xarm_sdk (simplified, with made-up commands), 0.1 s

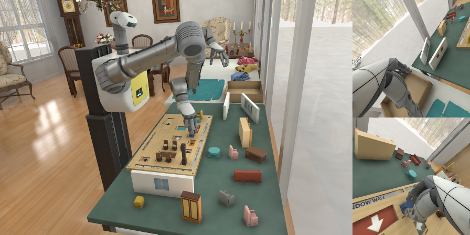R 409 -103 51, -1 -2 -100, 57 -82 2, 18, tips 15 32 134, 26 66 135, 7 65 135, -11 47 60. L 473 541 235, 0 0 -100, -87 50 0, 104, tips 9 10 133, 25 -112 135, 7 -113 135, -11 -113 131. Base. Camera 645 -1125 596, -26 87 -41, 96 25 -8
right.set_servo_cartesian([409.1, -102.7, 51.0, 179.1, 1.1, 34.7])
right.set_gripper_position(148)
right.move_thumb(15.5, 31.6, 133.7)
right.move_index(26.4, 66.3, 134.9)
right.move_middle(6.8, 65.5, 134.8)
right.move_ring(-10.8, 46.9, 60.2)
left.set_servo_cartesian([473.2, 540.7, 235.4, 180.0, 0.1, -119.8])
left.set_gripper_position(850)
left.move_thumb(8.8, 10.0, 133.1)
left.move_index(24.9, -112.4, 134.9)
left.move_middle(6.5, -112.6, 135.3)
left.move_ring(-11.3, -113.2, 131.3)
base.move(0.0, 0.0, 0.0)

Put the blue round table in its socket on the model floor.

right.set_servo_cartesian([409.1, -102.7, 50.5, 179.1, 1.1, 34.7])
right.set_gripper_position(147)
right.move_thumb(15.5, 30.5, 133.7)
right.move_index(25.6, 67.6, 135.0)
right.move_middle(6.8, 65.7, 134.9)
right.move_ring(-10.8, 46.2, 60.3)
left.set_servo_cartesian([473.2, 540.6, 235.6, 179.9, 0.1, -119.8])
left.move_thumb(8.8, 9.9, 133.1)
base.move(0.1, 0.1, 0.0)
